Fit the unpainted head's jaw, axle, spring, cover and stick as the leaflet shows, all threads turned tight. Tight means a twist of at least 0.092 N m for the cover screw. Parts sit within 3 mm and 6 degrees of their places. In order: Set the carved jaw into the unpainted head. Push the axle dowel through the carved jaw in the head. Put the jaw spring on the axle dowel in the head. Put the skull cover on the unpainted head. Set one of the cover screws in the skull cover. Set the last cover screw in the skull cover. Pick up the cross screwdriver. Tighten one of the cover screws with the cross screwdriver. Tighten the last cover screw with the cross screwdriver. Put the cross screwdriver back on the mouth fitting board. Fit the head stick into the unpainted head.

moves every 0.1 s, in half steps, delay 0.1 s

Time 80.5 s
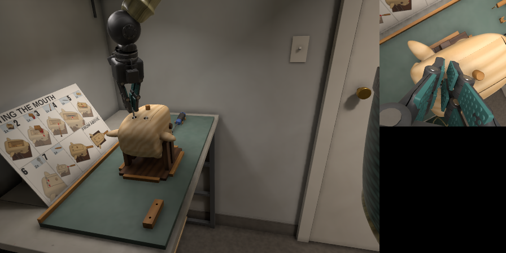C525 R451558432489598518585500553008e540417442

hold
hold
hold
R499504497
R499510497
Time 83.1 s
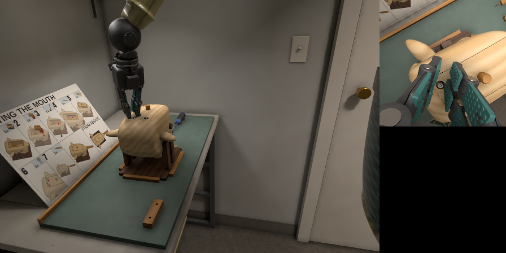C525 R451562432489598517585500553018e537419442

R536450555494464494500e589506565
R555484584492444490500e605540592
R563502601492434487500e612560599
R557508602492434487500e601564583
R553514602494434487500e585566567
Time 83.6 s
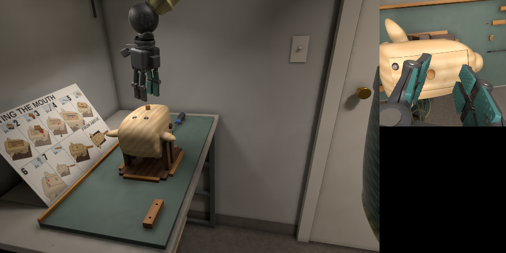C525 R463554452491599507553499585047e562424461

R550522599499432487500e565564554
R540534600502430487500e539558540
R529546602504430486500e516554527
R520556604506432487500e495552518
R515558601508434488500e490550515
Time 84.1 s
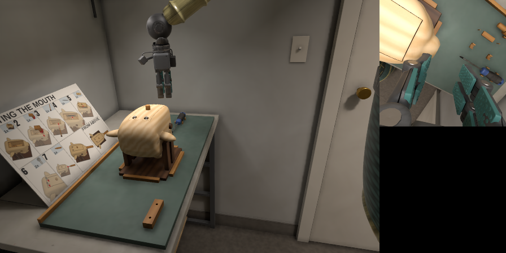C525 R474563481500600504491496600047e577441474

R515558598510434488500e485548512
R515558598510434488500e482546510
R514560600510434488500e478546507
R514560600509434489500e481546507
R514562600509434489500e484548506
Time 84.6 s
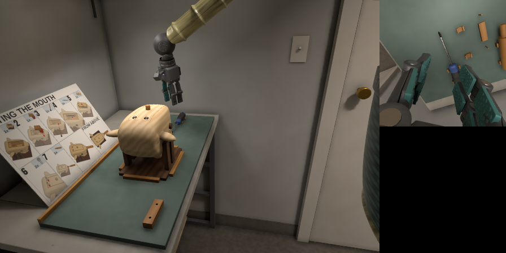C525 R479580509507599513434495575047e573455478

R514558600509434489500e484550506
R513558597510434488500e482554505
R510554590509438489500e486550503
R507534555506462494500e489532502
R501510517e497510501
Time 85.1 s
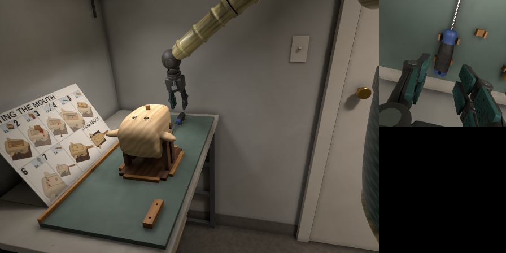C525 R483596535507597524403501526047e569470480

R495496497503498502500
hold
R496496495
hold
hold
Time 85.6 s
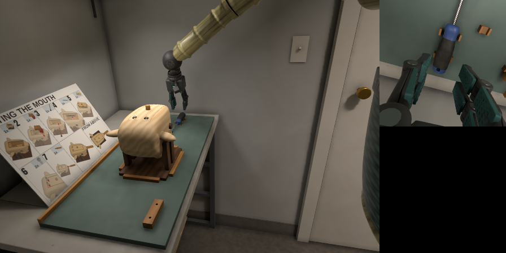C525 R483596535506597525403500524047e569471480

hold
R502526501
R504552501
R504556501
R502544501
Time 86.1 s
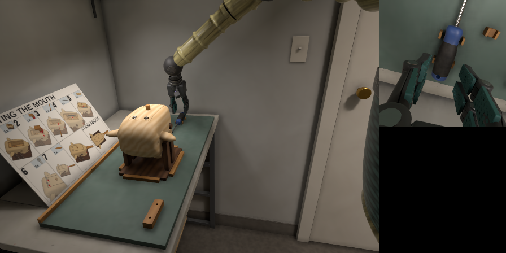C525 R484603536506597525403500524047e567474479

R502532501e491524499
R501524498e494524501
hold
R501502498
R500498500
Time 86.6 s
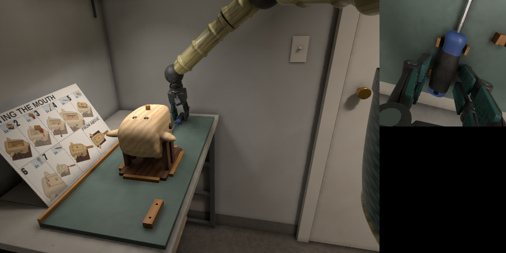C525 R484611536506597525403500524047e564480479

R501498498500500500460
R499498497500500500460
R499498497500500500460
R500498500500500500467
R500498500
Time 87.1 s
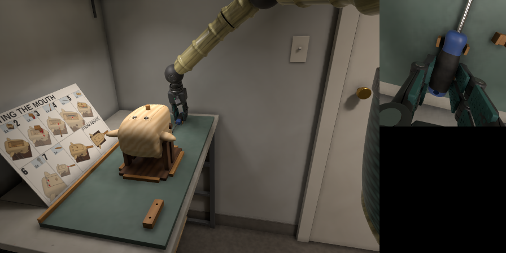C525 R484611536506597525403500524033e564480479

hold
hold
R502468494501500498500
R504440486504502498500
R518434454511504498500
R534446422519506493500e519422496
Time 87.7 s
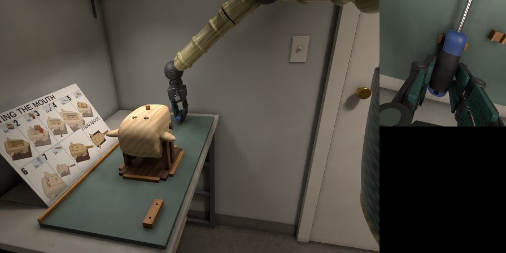C525 R484605536506596526403500524033e566475479

R540454406524508492500e511424490
R542460403525508490500e497428483
R545464403525508490500e487434480
R545466403525510490500e476446477
R543468401524510489500e467452474
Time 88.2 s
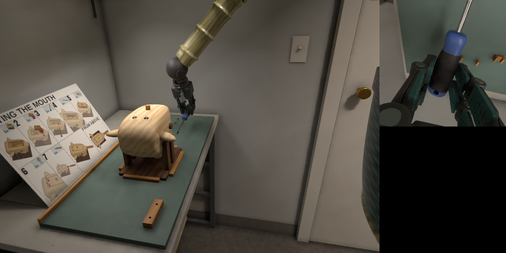C525 R495593512514588546405499530033e568454476

R538476405521508490500e456464472
R519504427514506493500e450492477
R498530451e452516485
R495528475501502498500e471518493
hold
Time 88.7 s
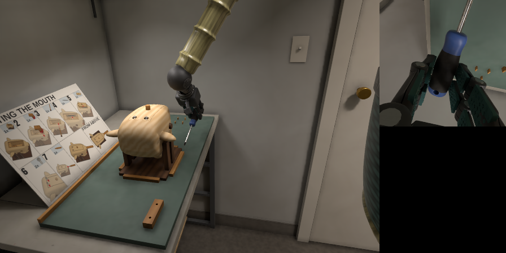C525 R502591491522578558407500536033e558449470

hold
hold
R499498497
hold
R499502502
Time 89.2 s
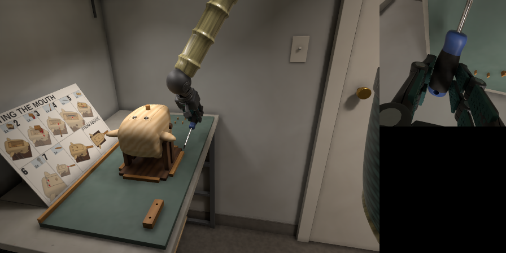C525 R502593490523578558407500536033e557450470

hold
R499498497
R498498496
hold
hold
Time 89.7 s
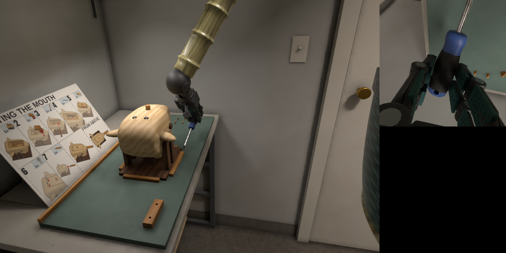C525 R501593490523578558407500536033e556450470

R500506493
R500514486
R497512483
R495506485
R495500485
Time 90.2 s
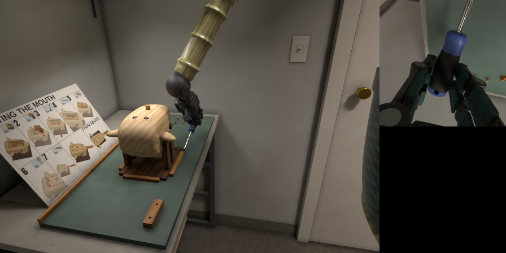C525 R501595488523578558407500536033e554451469

R495496485497500501500
R491474477483500508500e542486516
R487450465465500513500e593472532
R482438455456498516500e613472536
R483442453457500518500e605486530
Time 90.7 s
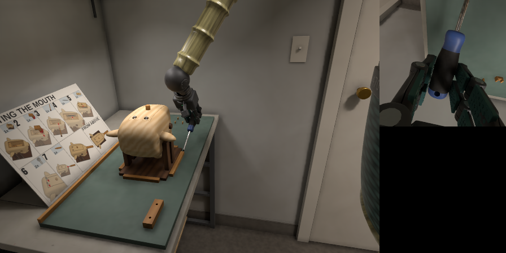C525 R499590484520585549407500536032e562448472

R478446450456500516500e603498529
R477452444453500517500e597512527
R477460440452500519500e588524526
R479466436452500519500e581538526
R479474434452500519500e570548524
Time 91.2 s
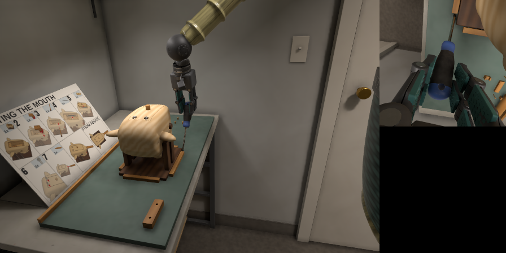C525 R494576471505599513407500536032e586447479

R477480437452500519500e556552520
R485492461468500512500e535536513
R494500484e517520507
hold
hold
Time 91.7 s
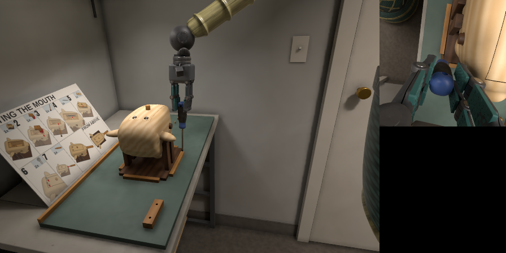C525 R490570460494598483407500536031e598455482

R511480502
R519454508497498501500
R511430490500486500500
R494414462506472499500e503468492
R477404444508462498500e482458488
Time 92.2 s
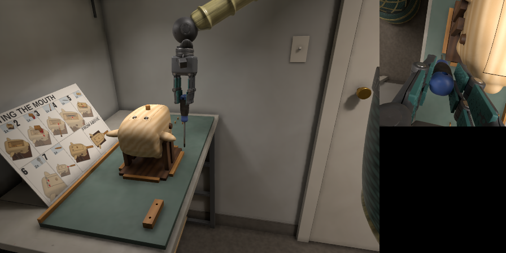C525 R492562460493598482405499532031e604454482

R472404434508458498500
R471402431507456500500
R474404433507456500500
R474404438507456500500e467452478
R471408443507458500500e463454476
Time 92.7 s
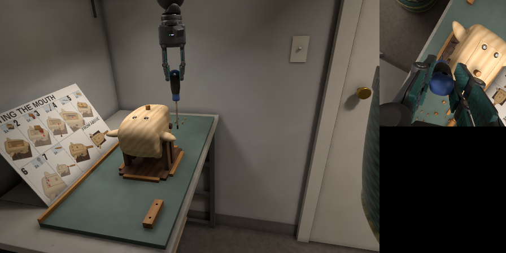C525 R486536443499599489400499493031e597440477

R459416442507454500500e448452471
R444426439509452501500e434452466
R421450441508454503500
R409476453506458502500
R437494476503474502500
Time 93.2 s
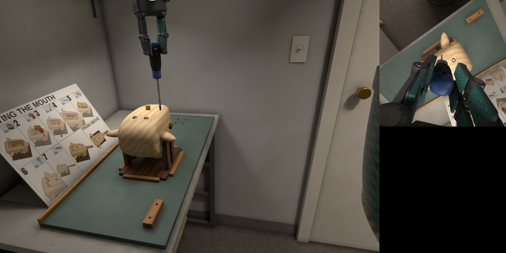C525 R472515427502600497413500451031e581427469

R477502495
hold
R504498501
R499498497
hold
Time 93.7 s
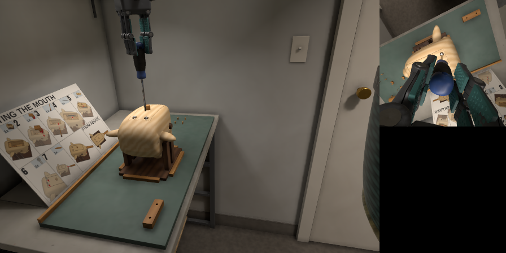C525 R465514424501600498419500442031e572426466

hold
hold
R504498501
R504498501
R503498499
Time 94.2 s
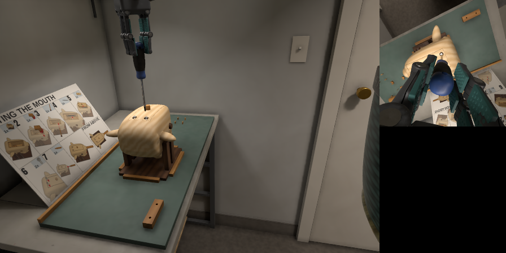C525 R465514424501600498419500442031e573426466

hold
hold
hold
R499504502501464498500
R498510503499430497500e494528513
R497512505498420499500e495534516
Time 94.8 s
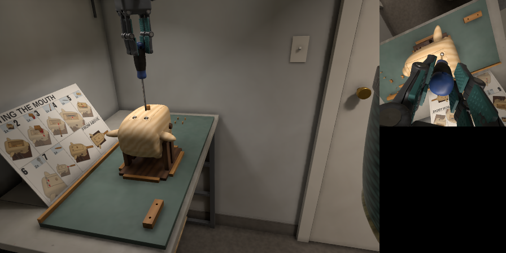C525 R465514425502600499426501433031e573426466

R497512508498420499500e496530514
R498510506498418499500e495526511
R499512504499424497500e495522508
R499512502501456498500
R498512499
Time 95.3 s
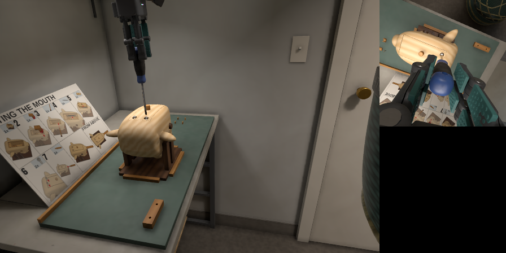C525 R464518427504600500492500400031e571434470

R499510497500502500500
R501510498500506500500
hold
hold
hold
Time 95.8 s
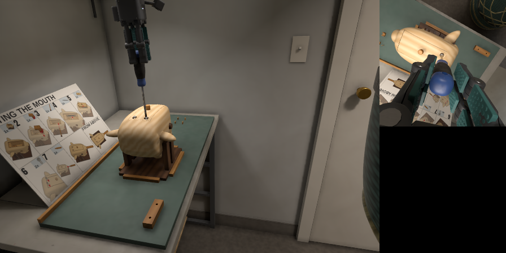C525 R464520427504600500495501400031e571435470

R501508498500546500500
R501508498502590501500e502486494
R499508497502606501500e501482491
R499508497502608501500e499476487
R497508498503606499500e498470484
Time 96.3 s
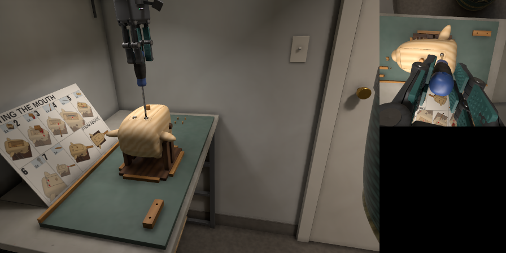C525 R464520426503600498445500416031e571432469

R497508498503608499500e495468482
R496508499504608501500e494466480
R497508501506608499500e492462476
R497508501504608498500e490460472
R496508502504608498500e486458470
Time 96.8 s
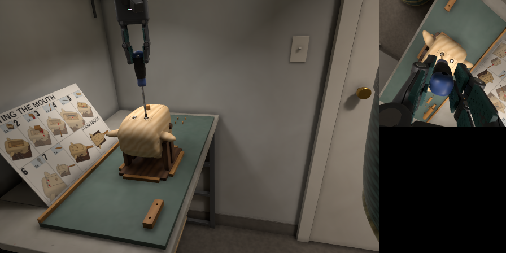C525 R463520425499600498400499501031e571424464

R496506502502606497500e484456466
R498506503502606497500
R498506503502608497500e481454459
R499506504502612497500
R499506504502612497500e477454451
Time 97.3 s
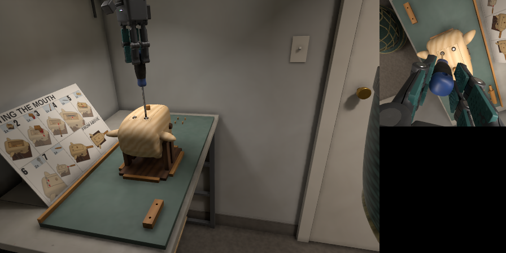C525 R462520426498600499447500585031e568412455

R501506506502612497500
R502506504502612497500e475452443
R502506504502614497500
R504506505502614497500e471450431
R505506503502612497500
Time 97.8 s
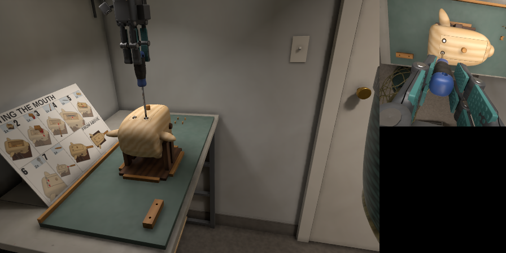C525 R462520427499600499548501588031e563399441

R505506503502614497500e468454422
R506506502502612497500
R506506502502614497500e461458413
R506506502503614495500
R506504502503592495500e462474423
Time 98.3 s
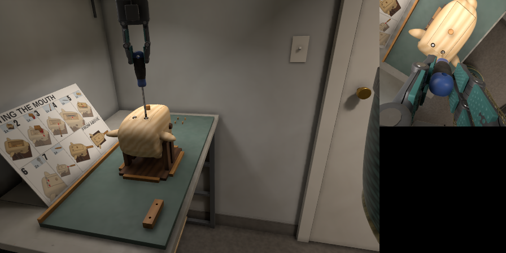C525 R463520428498600499600502502031e557387422

R504504501503546495500
R503504502502514497500
hold
hold
R501494498
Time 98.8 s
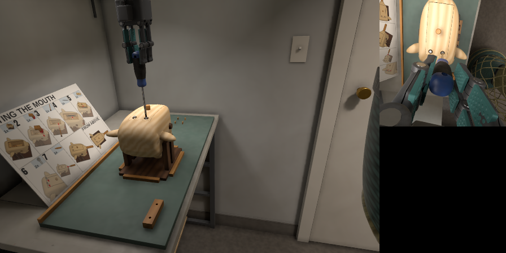C525 R463520428499600499592501461031e553383413

R501486498502494497500
R500486500502456497500
R497494501498414499500e527524568
R494500501497396501500e533536588
R494502501497396501500
